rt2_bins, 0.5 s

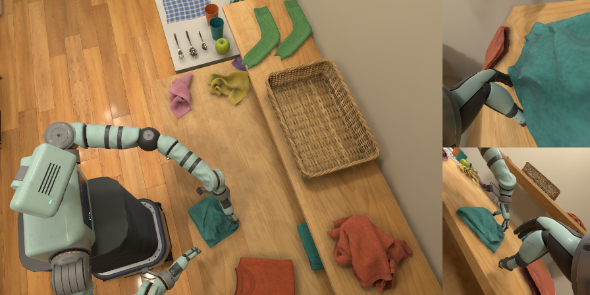R 417 -273 899, 45 21 -87, 78 37 50, 60, tips 13 3 105, 18 75 106, 3 75 106. L 612 -133 813, 21 3 -98, -13 99 0, 81, tips 12 10 103, 18 -88 105, 3 -89 106. Base. Camera 548 -382 2130, 7 37 -93, 96 -28 -4

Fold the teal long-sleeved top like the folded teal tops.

0 128 128 128 128 128 128 67 128 128 128 128 128 128 128 128 128 128 128 128 128 128 128 0 128 128 128 128 128 128 128 128 128 111 128 128
